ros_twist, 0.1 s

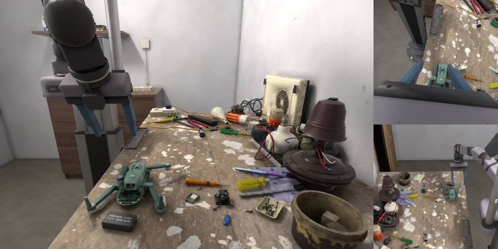R 400 286 923, -53 -2 -85, -5 100 0, 81. Camera 885 477 1095, -95 -1 -30, -1 100 0

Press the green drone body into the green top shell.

finished: true
